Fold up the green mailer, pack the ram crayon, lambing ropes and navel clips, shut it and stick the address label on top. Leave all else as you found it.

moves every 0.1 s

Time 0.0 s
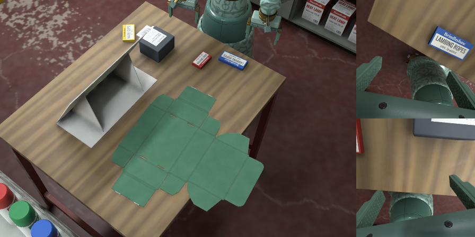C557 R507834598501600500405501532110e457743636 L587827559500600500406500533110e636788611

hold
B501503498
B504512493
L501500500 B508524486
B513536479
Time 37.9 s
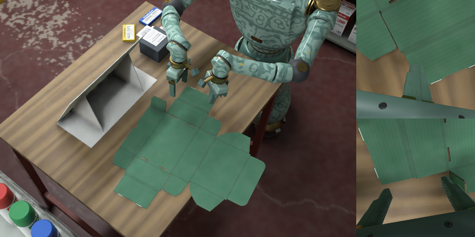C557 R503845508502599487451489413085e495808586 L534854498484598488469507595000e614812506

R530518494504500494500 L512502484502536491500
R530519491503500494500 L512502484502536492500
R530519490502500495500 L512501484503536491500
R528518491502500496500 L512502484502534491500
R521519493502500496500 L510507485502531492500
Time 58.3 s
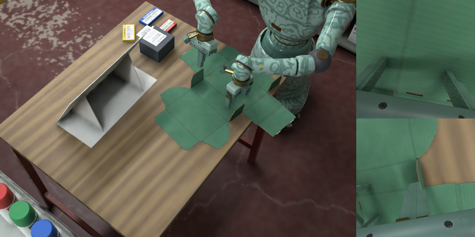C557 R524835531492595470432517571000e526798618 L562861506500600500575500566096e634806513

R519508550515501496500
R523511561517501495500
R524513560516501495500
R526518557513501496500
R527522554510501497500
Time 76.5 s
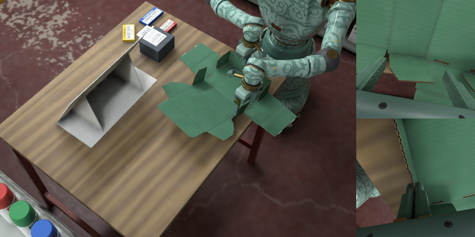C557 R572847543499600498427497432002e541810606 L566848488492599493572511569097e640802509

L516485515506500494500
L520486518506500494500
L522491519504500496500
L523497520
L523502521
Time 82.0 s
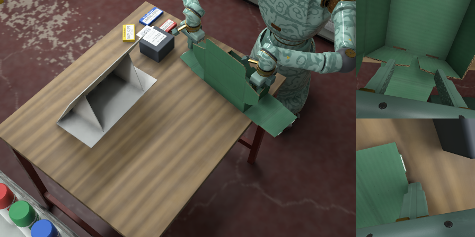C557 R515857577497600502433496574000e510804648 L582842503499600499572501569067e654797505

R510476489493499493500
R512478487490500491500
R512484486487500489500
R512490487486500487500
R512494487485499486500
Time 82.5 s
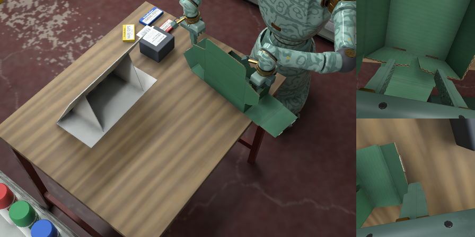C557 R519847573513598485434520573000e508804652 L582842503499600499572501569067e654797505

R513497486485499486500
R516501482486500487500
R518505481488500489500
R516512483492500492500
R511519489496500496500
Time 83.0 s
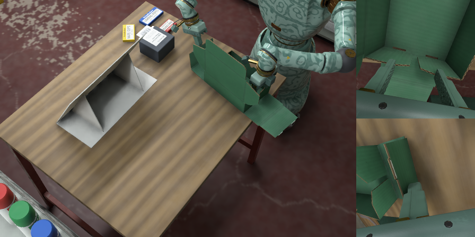C557 R527848565532588464441548565000e510813655 L582842503499600499572501569067e654797505

R505524495498500498500e506520500
R502524498
R503510497502500502500
R506493493504500504500
R508482490505499505500
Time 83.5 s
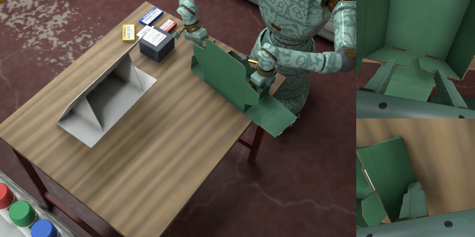C557 R528854563531589465441547566000e511817653 L582842503499600499572501569067e654797505

R509479489506499505500
R511478487506500505500
R512479485505500505500
R514481484505500505500
R513485484505500505500
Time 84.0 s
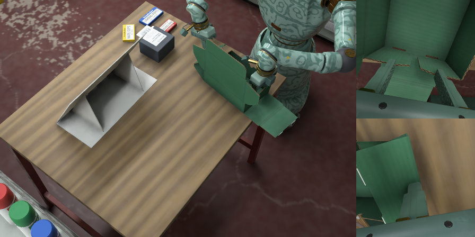C557 R534844557523594475437534569000e512806641 L582842503499600499572501569067e654797505

R509491489
hold
hold
hold
hold
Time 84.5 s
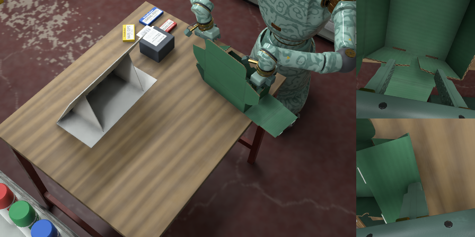C557 R536841555521595477436531570000e514804637 L582842503499600499572501569067e654797505

R498502501494500506540
R495502503488500511540
R496502503485499512540
R499501499485499512532
R508499490485498511500
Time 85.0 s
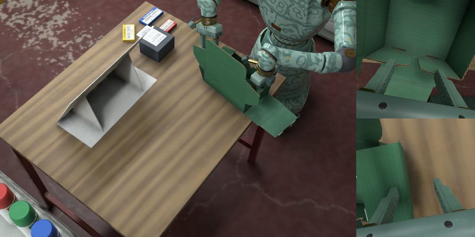C557 R535842555504590456430534563060e511808646 L582842503499600499572501569067e654797505

R517497482485498510500
R523499476487497508500
R524504475490497506500
R523509476495498504500
R521512478500500503500
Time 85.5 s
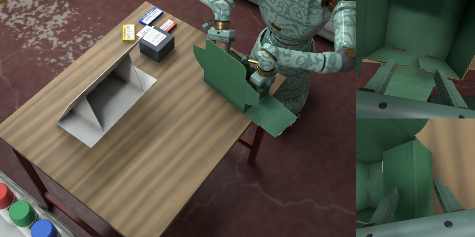C557 R546842544496580440425537554060e514814640 L582842503500600499572501569067e654797505

R514512484506503505500
R506509492510506509500
R501506497512508511500
R501505498512509512500
R501505499513510512500
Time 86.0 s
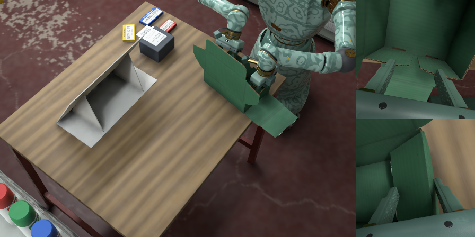C557 R548846541475587458428513568060e521808625 L582842503499600499572501569067e654797505

R499505499512509511500
R492508500508506507500
R486511502
R484515505
R486516507
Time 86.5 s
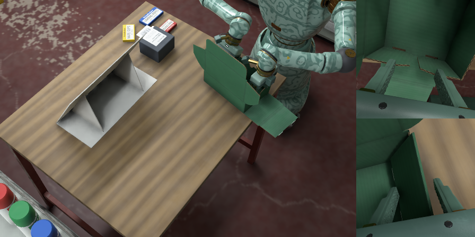C557 R544852542465588468433500574060e525806620 L582842503500600500572501569067e654797505

R492511505
hold
hold
R499501500501500500460
R499501500501500500460
R500501499500500501460
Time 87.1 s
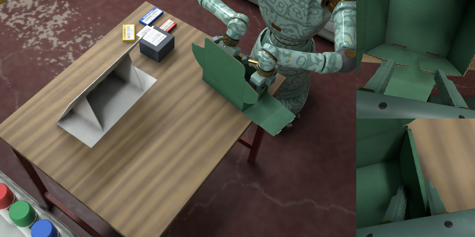C557 R542854543465588468433500574024e524808622 L582842503500600500572501569068e654797505

R499501500500500501476
hold
hold
R501500498
R501499498
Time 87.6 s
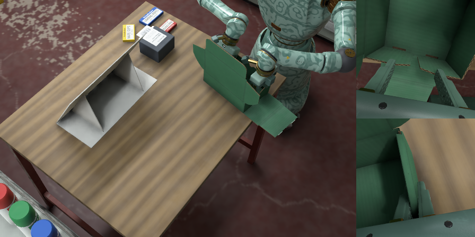C557 R542854543466588468432500573009e523808623 L582842503500600499572501569067e654797505

R501498498501501500497
hold
R501500498500501500500
hold
hold
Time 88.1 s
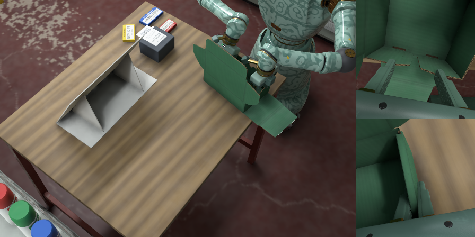C557 R542853543465588468432500573009e523807622 L582842503500600499572501569067e654797505

R501507498
R501515498
R501520498
R501527499
R501528499
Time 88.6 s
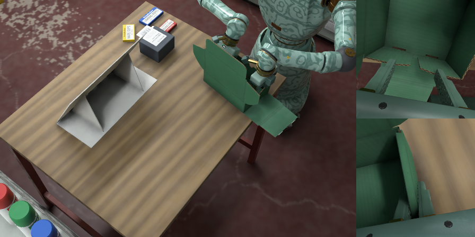C557 R542855543464587466432500573009e523809623 L582842503499600499572501569067e654797505

R499500498501500499507 L499502498
R499499498501500499500 L499502497500500500500
hold
hold
hold
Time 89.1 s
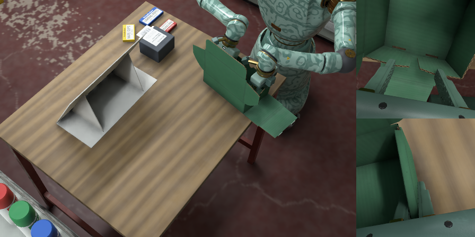C557 R541855543464587467431500573009e523809623 L582842502500600499572501569068e654797505

hold
R500505500
R500511500
R500511501
hold
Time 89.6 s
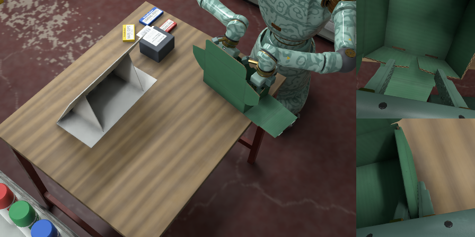C557 R541856543464587466431501573009e523810623 L582842503500600499572501569068e654797505

R500510501
hold
R500510501501500499510
R500512500
R499513500499500501500
hold
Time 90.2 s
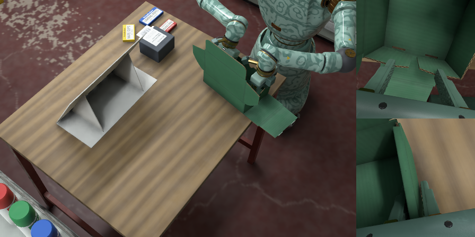C557 R542857543466588466431501573019e523811623 L582842503500600499572501569068e654797505

hold
R499511500500500502492
hold
hold
R498511500499501502500
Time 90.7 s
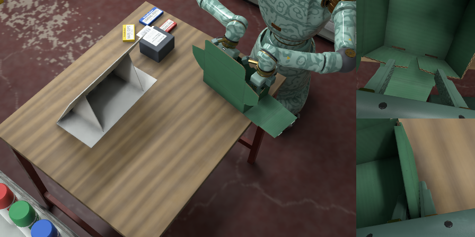C557 R542857543466588466431502572013e523811623 L582842503500600499572501569068e654797505

hold
hold
R499504500500500501500 L501488502500500500460
R499499501500500500500 L504476505500497500460
R495498504 L507479505500483500460
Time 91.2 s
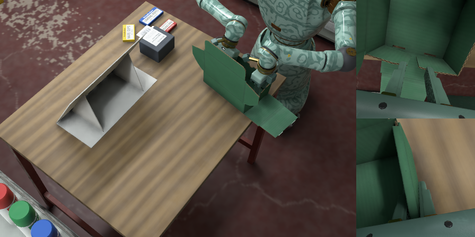C557 R542857543468589467431502573011e523810623 L583837504500600499571501570028e654794505

R490498509499499501500 L511493505500467500472
R482499516499498501500 L512500505501459500500
R484500514499498501500 L508501504501471500500
R492500508 L503500502500487500500
hold
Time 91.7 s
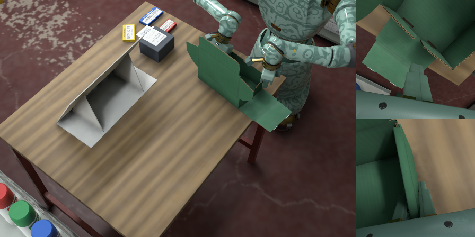C557 R536856548468588465430502571012e518810630 L587836506500600499529501596000e659789504

hold
R497500504500499500500 L503499501500494500500
R492501509 L505498501500486500500
R481502518500498501500 L508499503500475500500
R472502526500496501500 L511502504501464500500
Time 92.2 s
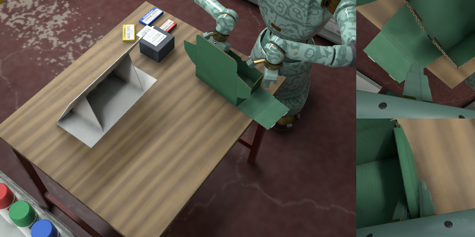C557 R532856552468588465428502570011e516811635 L589836506500600499509501600000e661787504

R467502530500496500500 L512502505501459500500
R467502530500496500500 L510505505500459500500
R468502529500496500500 L505519501500463499500
R471502526500497500500 L499535497500467499500
R477502520500498500500 L496545495500470500500
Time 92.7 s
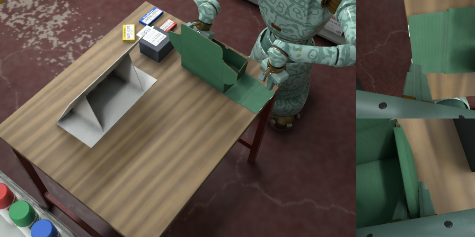C557 R516856566471588462424502564011e509811656 L592844507500600500443500582000e664787504

R485502513 L496544495500473500500
R493505507 L497534497500482501500
R497508503 L498522500
R499508502 L499517501
L499516501
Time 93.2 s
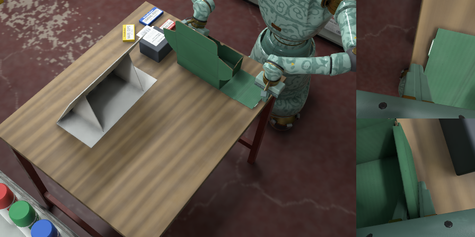C557 R512857570471588463423502564011e508811660 L591860505500600500423500564000e662794504

R499507501499499501500 L499510501
L500504500
hold
R499507501499500501500
hold
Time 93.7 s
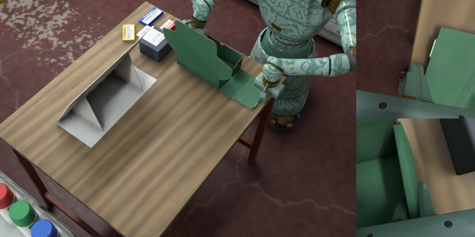C557 R512857570472589463423502563011e508811660 L591862506499600500423500564000e662795504

L499504501500500499500
L496503504499500498500
L494501507498500497500
L493501508
L496500505
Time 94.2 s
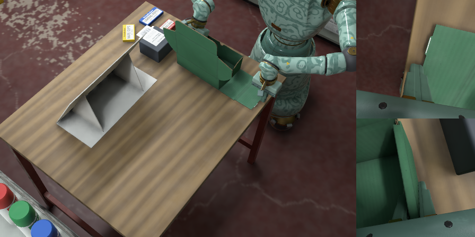C557 R512857570472589463423502564011e508811660 L590862507503600497423504564000e659794504

L497495503
L496488504
L494479505502501502500
L492475507504501505500
L490476509506500507500
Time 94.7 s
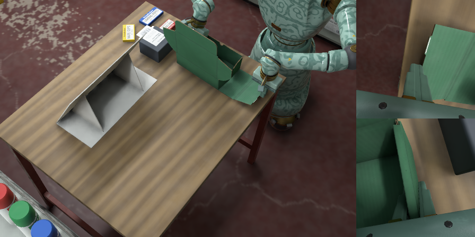C557 R512857570472589463423502564012e508811660 L588853508499600500424499564000e660791504

L488478511508500510500
L487483511510500512500
L487488511512500514500
L488493510513500515500
L487495511513501516500
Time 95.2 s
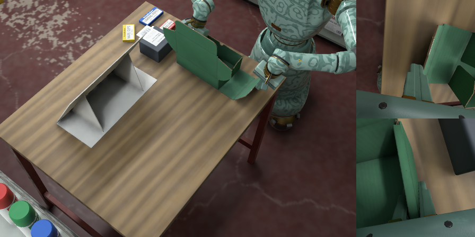C557 R512857570472589463423502564012e508811660 L582847513477595519427470561000e666793504

L484499514512501515500
L481504517511500513500
L483513514508500509500
L488520510504500505500
L495524505
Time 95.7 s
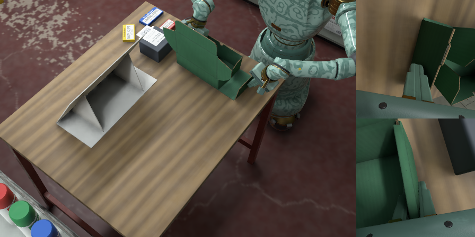C557 R512857570472589463423502564012e508811660 L575852519462587532434450556000e668801504

L499524502500500500500
L498510502498500498500
L494493505496500496500
L490481508496500495500
L488478509496500494500
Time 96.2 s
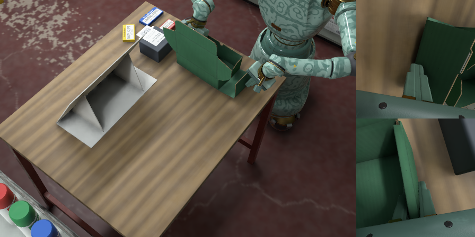C557 R512857570472589463423502564012e508811660 L573851521467590528431457558000e665800504

L487479510495500494500
L486480511495500494500
L484481513495500495500
L484484513496500495500
L490491509497500497500
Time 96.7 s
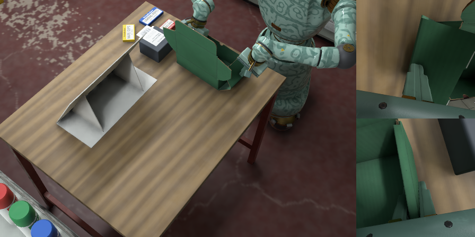C557 R512857570472589463423502564012e508811660 L566842527476595521428468561000e652792505

hold
L499500500
L499500500
L499500500499500500540
L501501497495500505540
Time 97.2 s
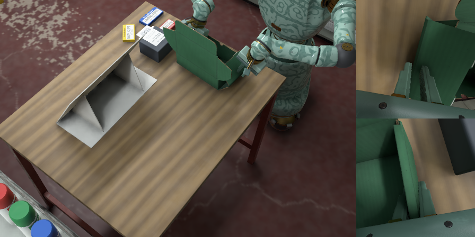C557 R512857570472589463423502564012e508811660 L566842527475595519428469562031e650791506

L504502494490501511540
L504502494487501514520
L501501497487501515500
L491499506488501515500
L482497515489502515500e498504500
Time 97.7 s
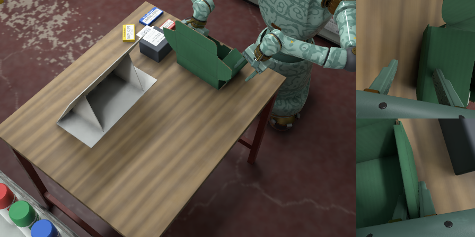C557 R512857570472589463423502563012e508811660 L564841527451587500438465570060e660794504

L476498521491503513500
L475502522494503511500
L476508521497501505500
L478512519497499500500
L484512513494496494500
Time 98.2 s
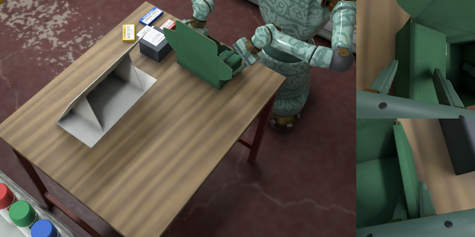C557 R512857570472589463423502563012e508811660 L553844538442581493442465574060e650797506

L492509507491494490500
L497506502489492488500
L498505501489491487500
L499505500489491487500
L499506498489491487500
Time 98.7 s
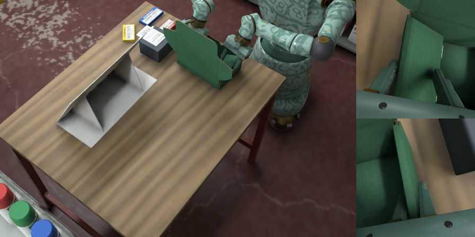C557 R512857570472589463423502563011e508811660 L551847539463588470427493568060e632789513

L500508492493494491500
L502511486
L506515483
L508516487
L506511493499500500500
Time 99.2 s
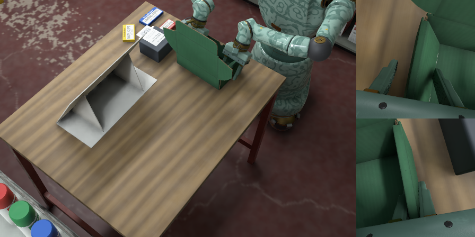C557 R512857570472589463423502563011e508811660 L554853533469588465424499565060e630791514

hold
hold
hold
L500501500500500500460
L500501500500500500460
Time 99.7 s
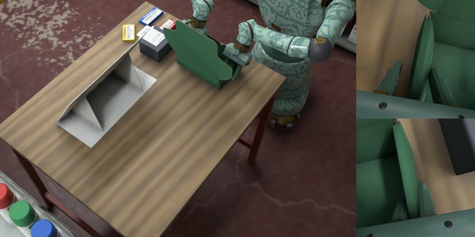C557 R512857570472589463423502563011e508811660 L554854533469588464424499565030e630791513

L500500499500500499461
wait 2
L499500500500500500500
L499499500500500500497
L500498500
L500498499
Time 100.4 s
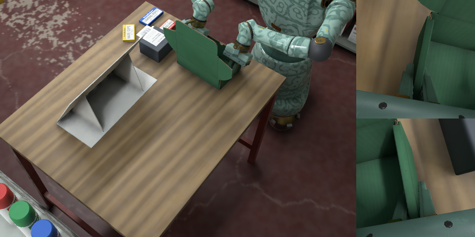C557 R512857570472588463423502563011e508811660 L554854533470588464424500565009e630791513

L500498499
hold
hold
hold
L500507499
L500514499
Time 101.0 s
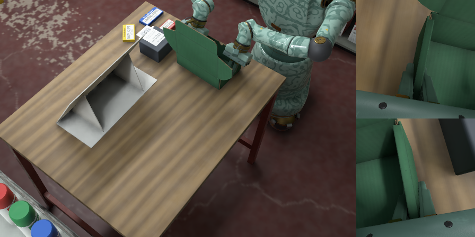C557 R512857570472588463423502563012e508811660 L554854533469588464424500565009e630791513

L500520500500500500508
L500527500
L500523499
hold
hold
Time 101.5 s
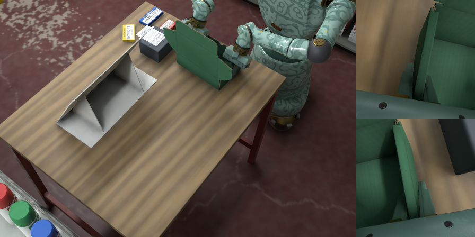C557 R512857570472589463423502563011e508811660 L554858533470589465424500565010e630794513

hold
hold
hold
hold
hold
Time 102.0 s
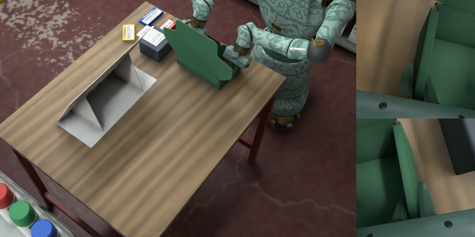C557 R512857570472589463423502563011e508811660 L554858533470589465424500565009e630794513

hold
L500515499500500501510
L500516500500500500500
hold
hold
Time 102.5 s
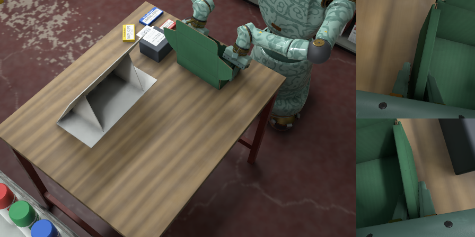C557 R512857570472589463423502563011e508811660 L554859533471590467424499565019e630794513

hold
L500513498497500501492
hold
hold
hold
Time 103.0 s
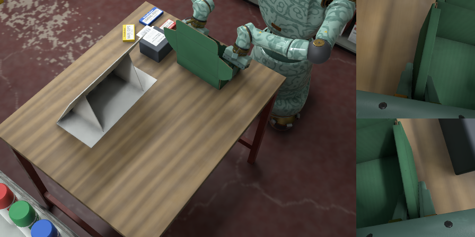C557 R512857570472589463423502563011e508811660 L554859533472590468424499565011e630794513

R500505500499500501497
R500503500500500500500
R501503500
hold
R501506500
R501509499
